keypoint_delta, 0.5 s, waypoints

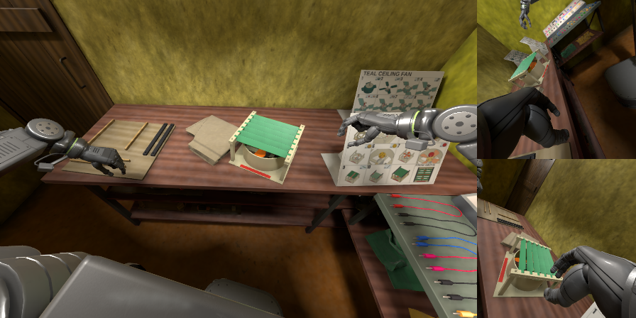R 313 322 362, -27 94 20, -47 -31 82, 25, tips 13 20 104, 20 58 105, 6 58 105, -9 34 55, -18 33 50. L -425 471 348, 0 100 0, -98 0 -19, 15, tips 13 -20 104, 13 -59 106, 5 -36 62, -8 -33 56, -18 -33 50. Base. Head 14 49. Camera 1413, 0 75 66, 100 0 0

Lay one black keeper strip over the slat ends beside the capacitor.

R502500498498499504502501496t500501500i500500500m500500500r500500500l499500499 L502498498496500499504500501t500500500i499500499m500500500r500500500l500500500 B514523481 E499500
